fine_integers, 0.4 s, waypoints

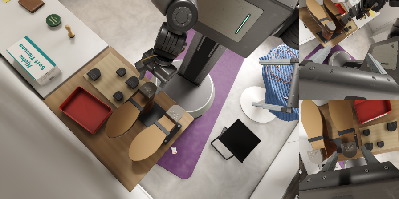R 480 -87 1050, 30 -5 -95, -17 -99 0, 72. L 363 204 1203, 5 -74 -67, -83 -40 39, 110. Camera 744 35 1686, -31 -13 -94, -55 84 6
48044,-8675,105040,30662,-2541,4782,7208,36299,20406,120338,21000,-10854,5457,11000

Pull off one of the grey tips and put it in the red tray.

48693,-8746,102054,30745,-2533,4861,7208,36342,20432,120432,20947,-10938,5417,11000
